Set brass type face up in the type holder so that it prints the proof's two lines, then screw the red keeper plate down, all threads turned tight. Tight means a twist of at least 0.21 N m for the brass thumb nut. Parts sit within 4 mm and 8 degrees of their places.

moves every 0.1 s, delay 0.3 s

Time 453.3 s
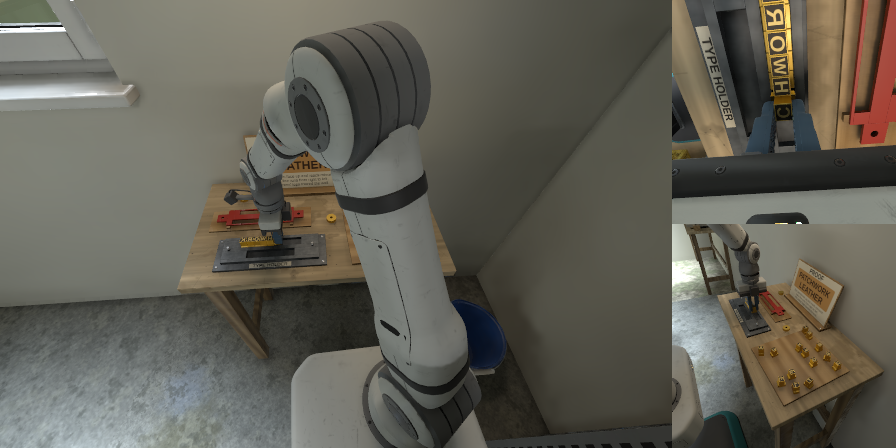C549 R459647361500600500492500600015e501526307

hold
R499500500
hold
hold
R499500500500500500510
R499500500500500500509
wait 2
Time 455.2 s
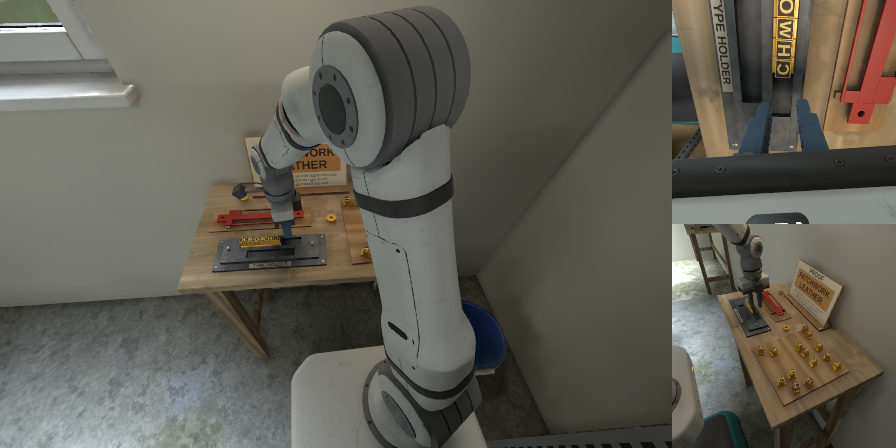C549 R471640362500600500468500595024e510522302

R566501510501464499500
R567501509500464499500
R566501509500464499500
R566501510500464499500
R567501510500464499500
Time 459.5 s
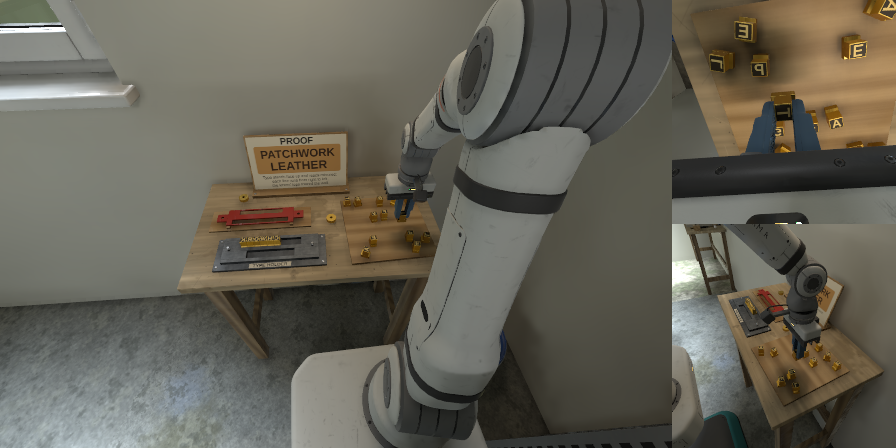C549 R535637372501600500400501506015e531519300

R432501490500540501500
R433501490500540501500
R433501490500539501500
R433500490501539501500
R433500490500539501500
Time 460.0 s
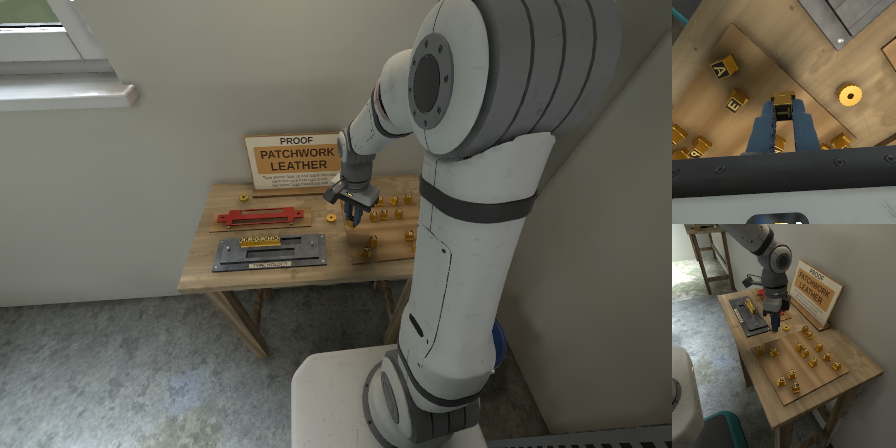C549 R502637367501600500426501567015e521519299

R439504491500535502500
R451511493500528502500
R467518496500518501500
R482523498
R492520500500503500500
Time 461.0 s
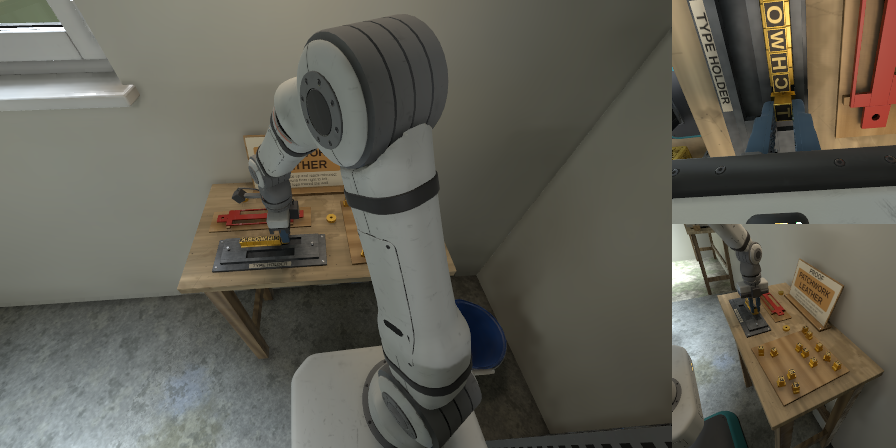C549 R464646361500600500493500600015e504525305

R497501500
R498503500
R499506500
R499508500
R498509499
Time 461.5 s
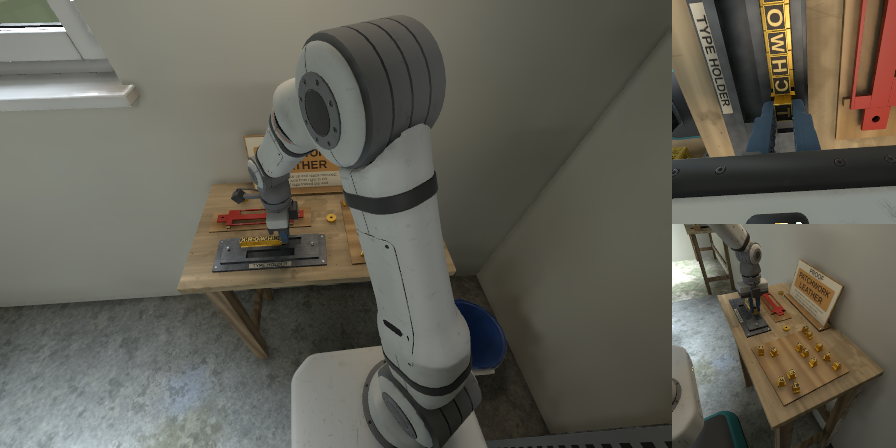C549 R463647361500600500492500600015e504525306

R498506499
hold
R499500500
hold
hold
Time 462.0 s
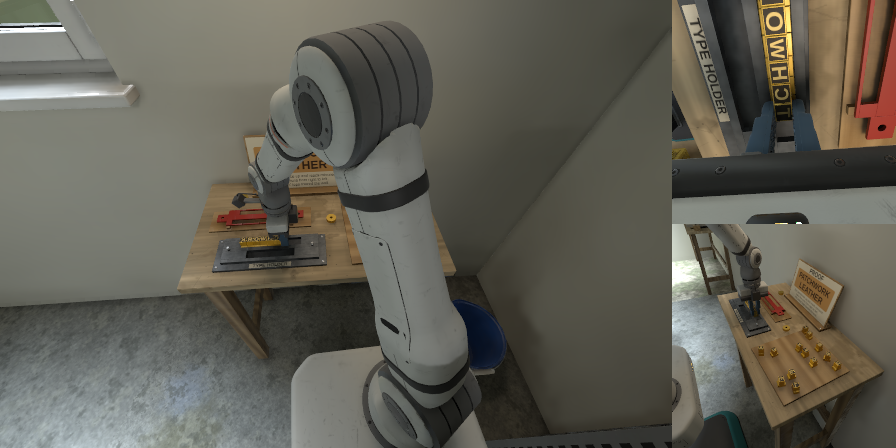C549 R463650361501600500492500600015e502526307

R499500500500500501510
R499500500500500501509
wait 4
R500495500
R500487500
R506478499500496500500
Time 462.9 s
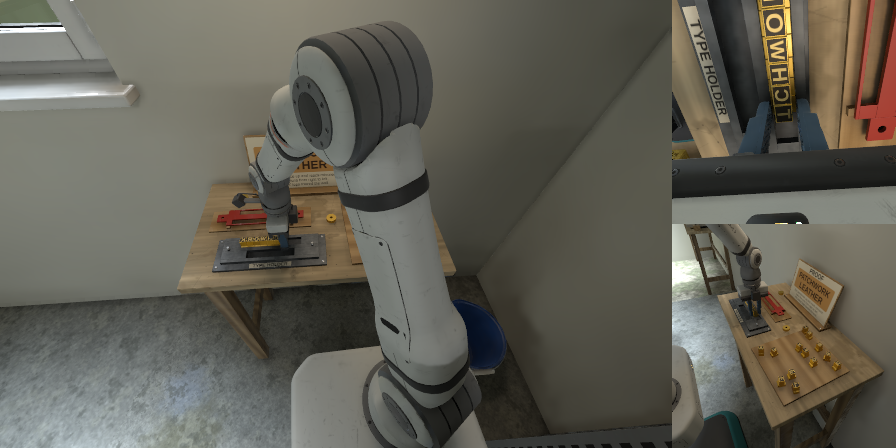C549 R462650361500600500492500600024e502526307

R516475497500490500500
R530479495500482500500
R544490493500474499500
R555499491500468499500
R559502490500465499500
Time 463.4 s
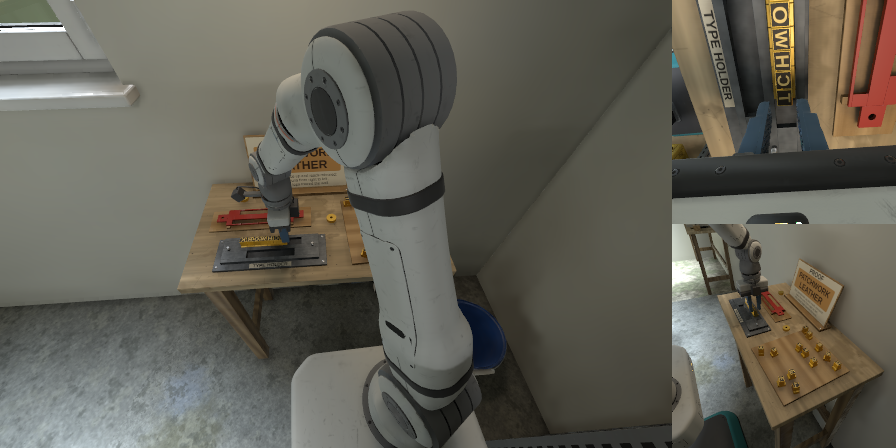C549 R468641360499600500480500598024e509522301

R560502490500464499500
R560502490500463499500
R559502491500464499500
R557502491500466499500
R547504493500472499500
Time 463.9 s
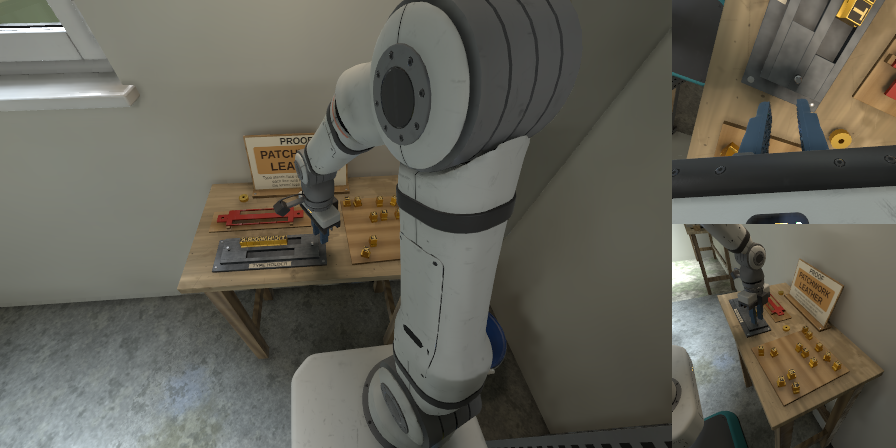C549 R494641356500600500433500575024e521517293

R532507495500480499500
R517507498500489499500
R507504499500495499500
R502501500
hold
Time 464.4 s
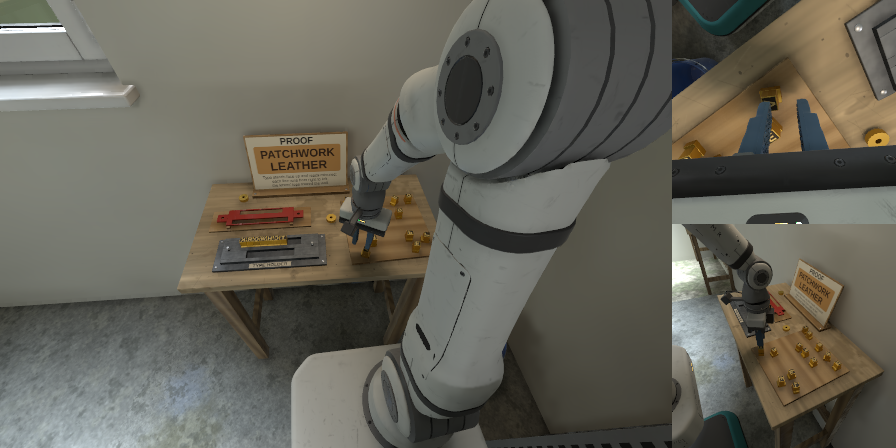C549 R516643352500600500407500536024e527516290

hold
R502505500
R504510500
R504514500
R501514500
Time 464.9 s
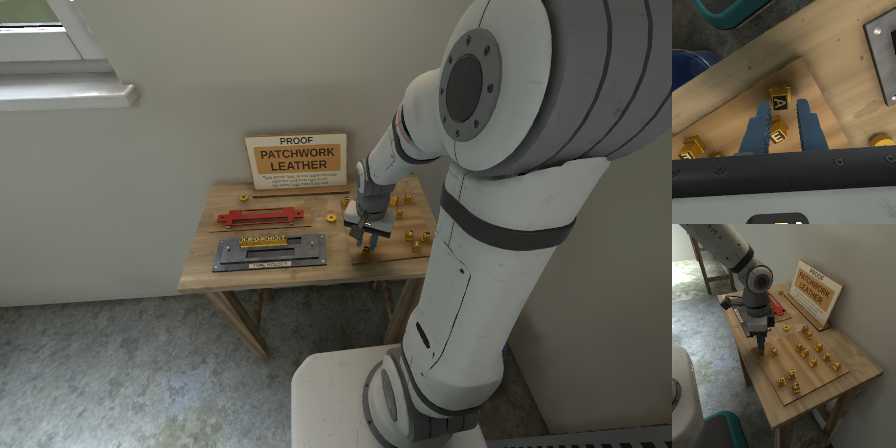C549 R517645352500600500406500534024e527516291

R500510500500499500500
hold
hold
hold
R500500500500500500476
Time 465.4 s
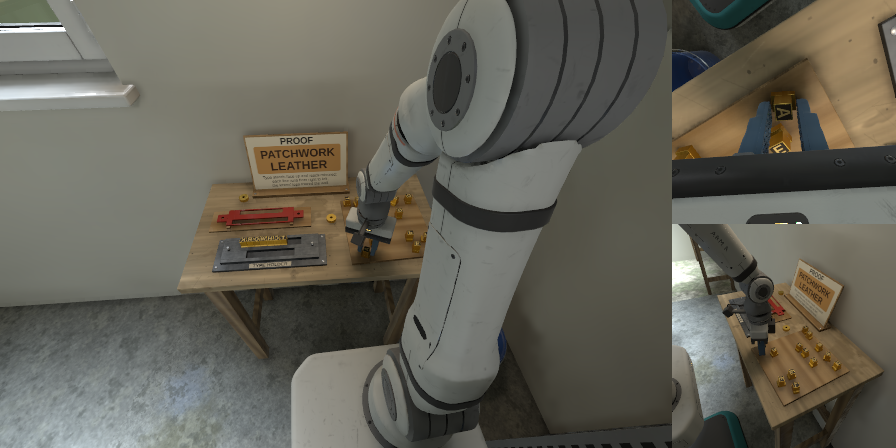C549 R518649352500600500406500533024e527517295

hold
hold
hold
hold
hold
R500498500
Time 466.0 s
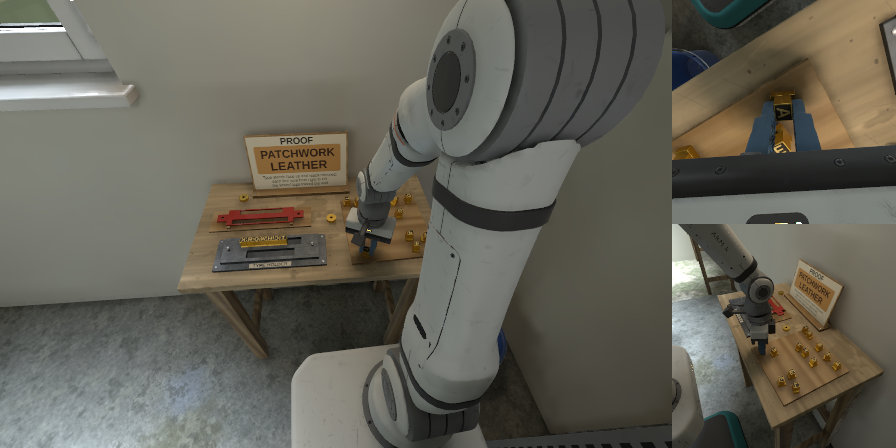C549 R518649352500600500406500533016e527518296

R500492500
R500484500
R500478500
R498476500500502500500
R487477502500509500500
R473480505500518500500
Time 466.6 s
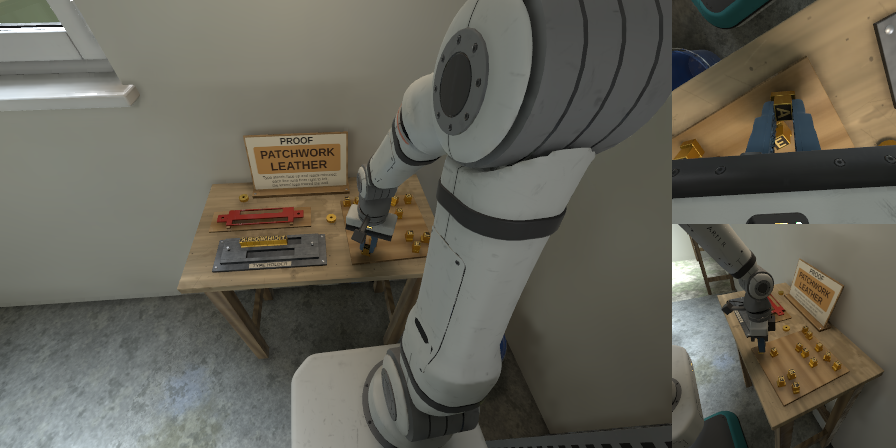C549 R518644352500600500406500533015e528516291

R457488508500529500500
R446495511500537501500
R439500512500541501500
R437501512500543501500
R438502512500543501500
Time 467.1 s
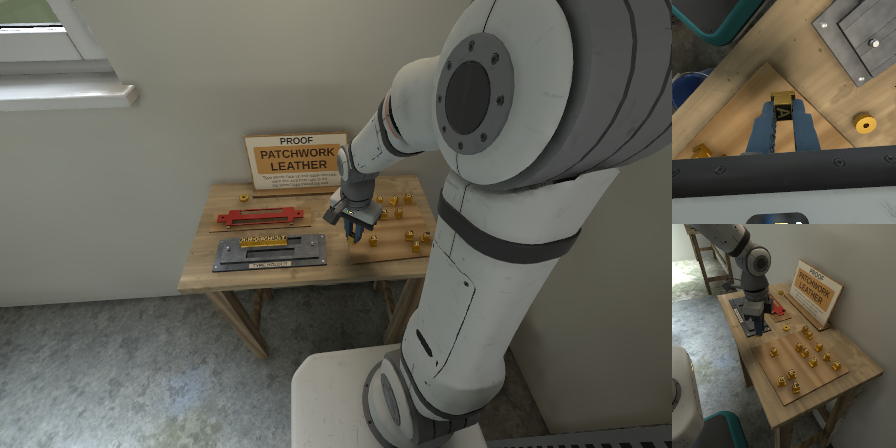C549 R503636355501600500424501564015e524516289

R441503511500540502500
R452509509500532502500
R464516506500523501500
R479521503500513501500
R490521501
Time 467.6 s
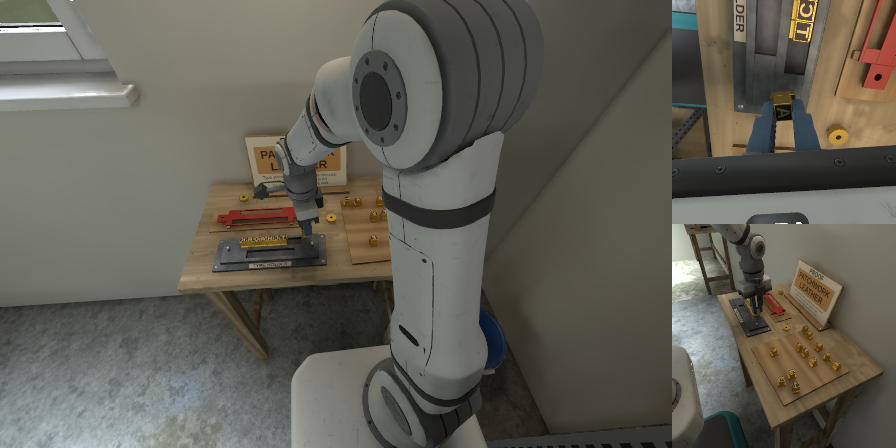C549 R474638360500600500481500598015e512520299

R497514500
hold
hold
hold
R499501500
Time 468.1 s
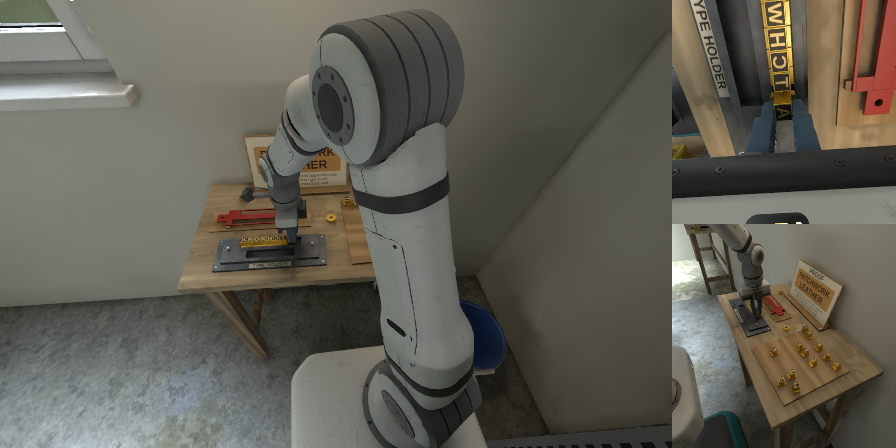C549 R468646361500600500492500600015e507524305

R498502500
R498504500
R499505499
R499508499
R498508500
R498506500
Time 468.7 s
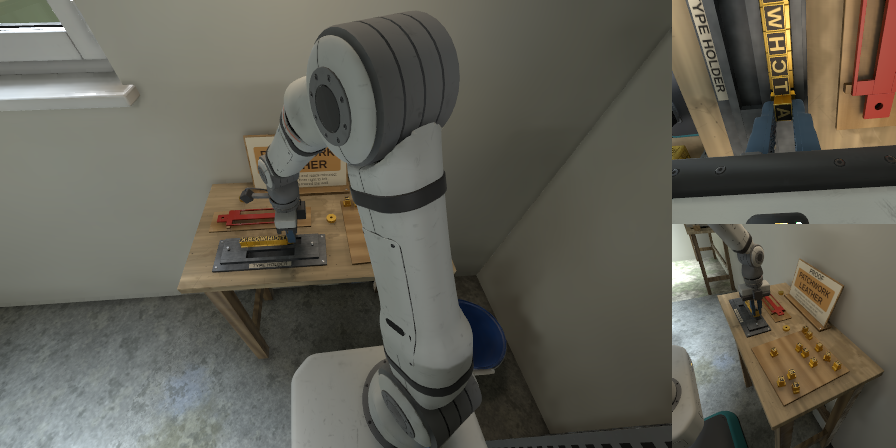C549 R468647361500600500492500600015e506524306

hold
hold
hold
R499500500500500500510
R499500500500500500509
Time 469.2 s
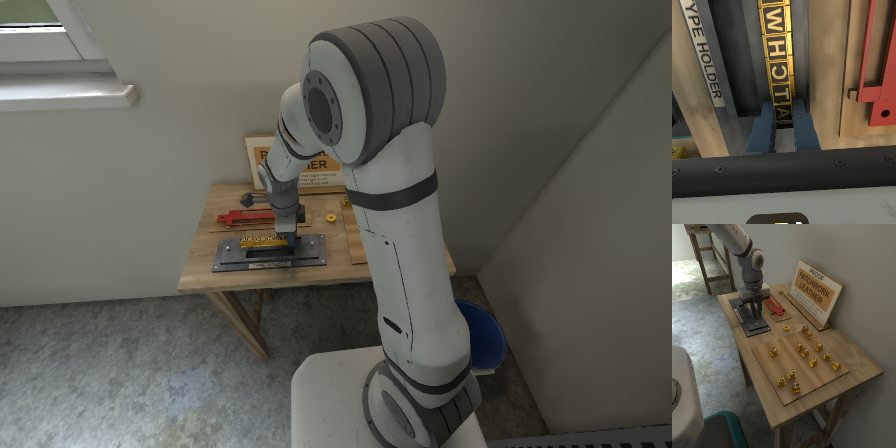C549 R467650361500600500492500600015e504525307

hold
hold
R500494499
R500483499
R509475500
R524475502500501500500
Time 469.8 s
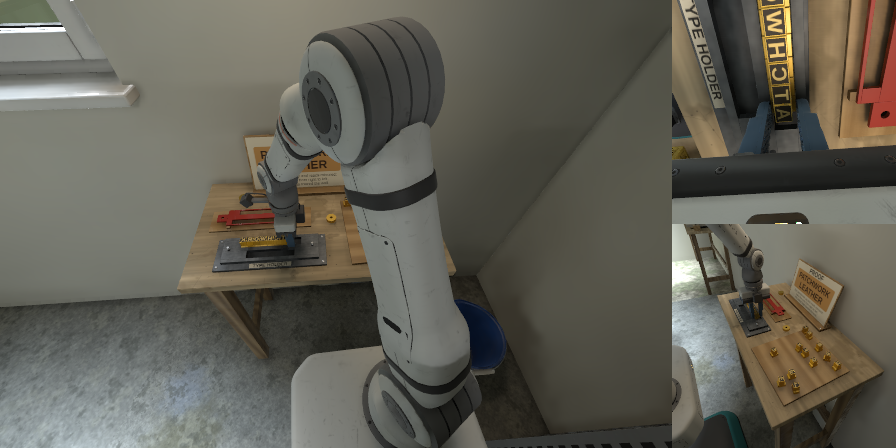C549 R467648361500600500492500600024e505525307

R543483503500502500500
R558492503500502500500
R567499503500502500500
R570502504500502500500
R570502504500502499500
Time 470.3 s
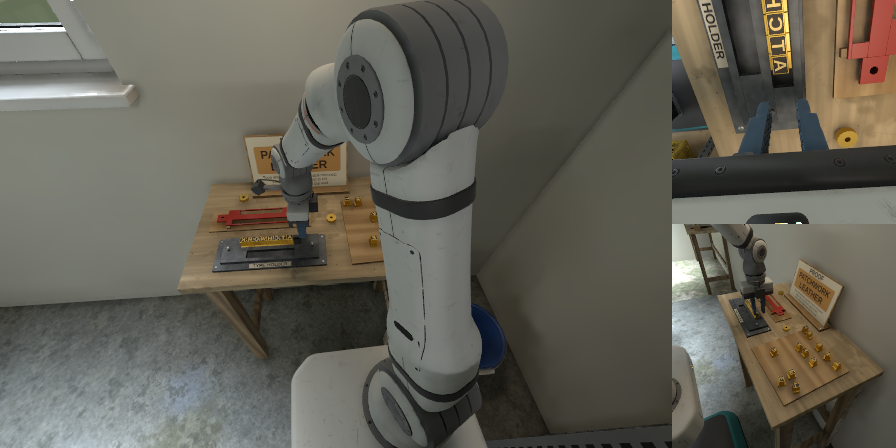C549 R482640362500600500494500600024e515520300

R570502504500502499500
R571501503500502499500
R571501503500502499500
R570501504500502499500
R568502504500502499500
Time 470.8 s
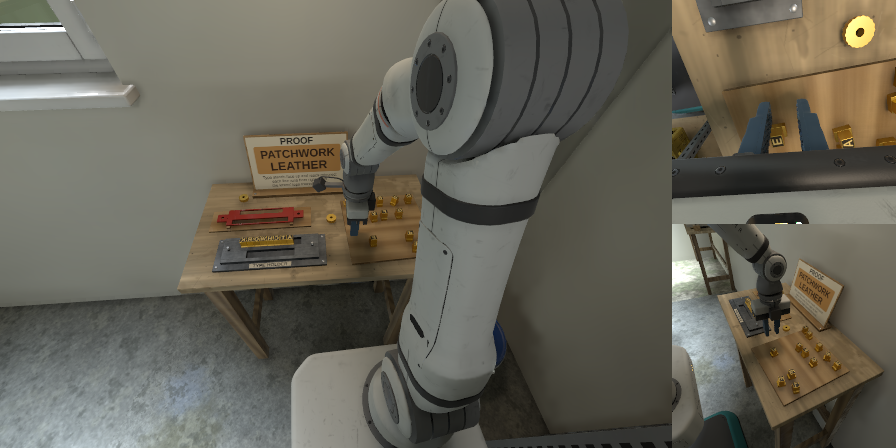C549 R516641364499600500498500600024e527518297

R558504503500502499500
R542507502
R524507502
R510505502
hold
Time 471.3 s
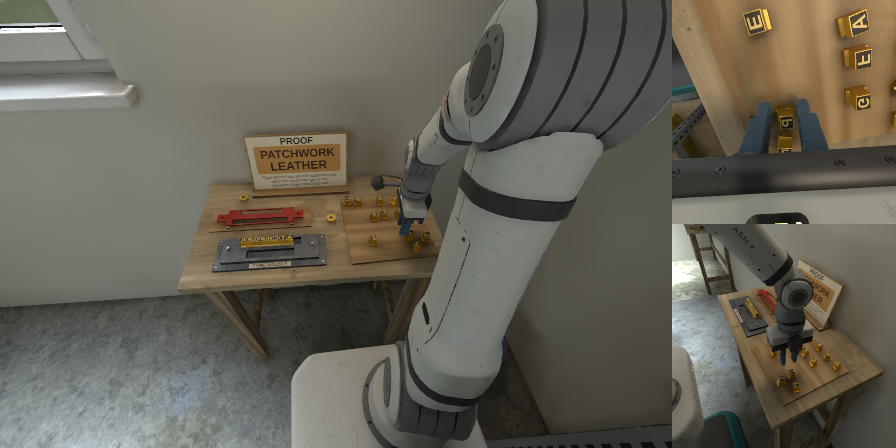C549 R545642365499600500501500600024e536519300

R500500500
hold
R500501499
R499506499
R499511499500499500500
R500514499
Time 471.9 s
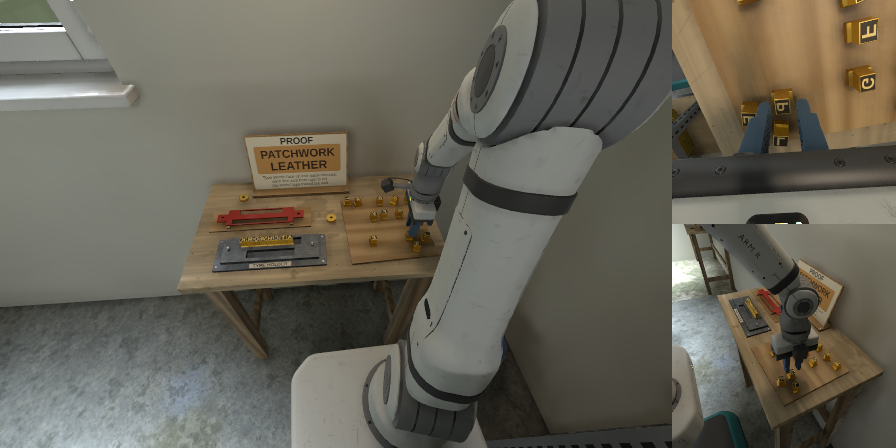C549 R548643366500600500501500600024e537519301

R500513500
R500508500
R500503500
hold
hold
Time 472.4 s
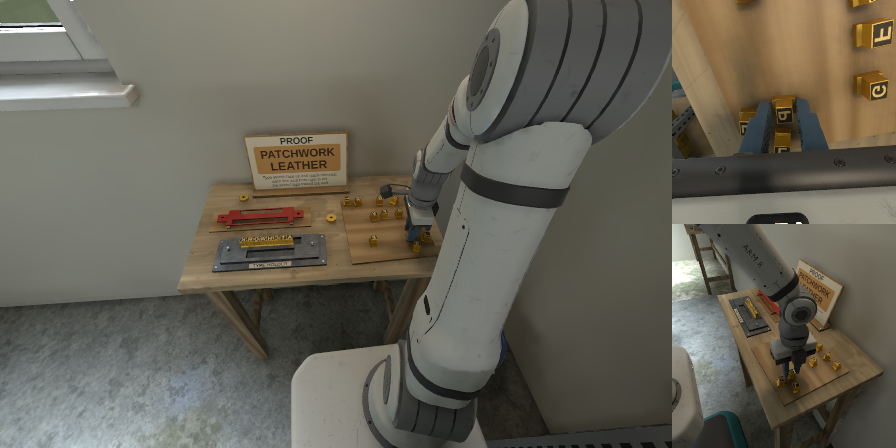C549 R548649365500600500500500600024e538521305

R500500500
R500500500500500500476
hold
hold
hold
hold
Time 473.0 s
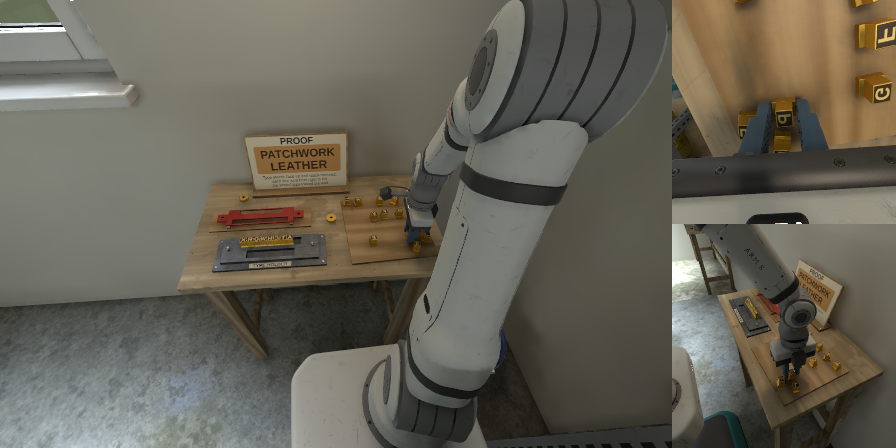C549 R548649365500600500500500600016e538521305

hold
R500496500
R500488500
R500480500
R500475500
R495475500500493500500
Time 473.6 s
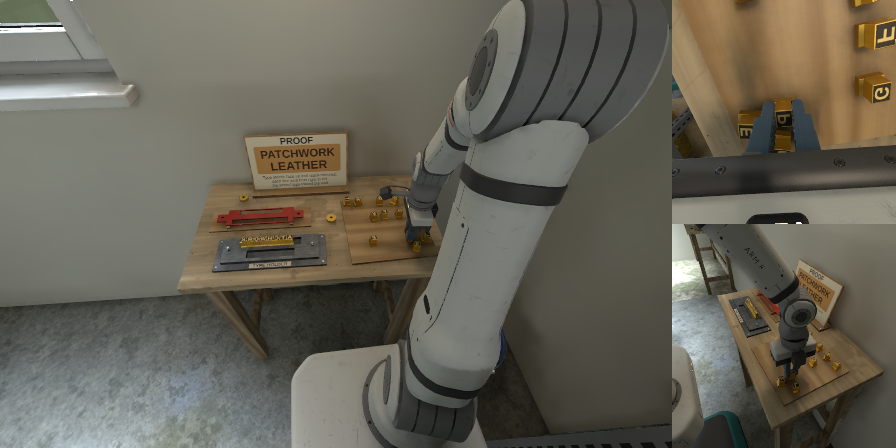C549 R548648365500600500500500600015e537520303

R486478499500483500500
R476484499500471499500
R469492499500463499500
R466498498500458500500
R464501498499456500500
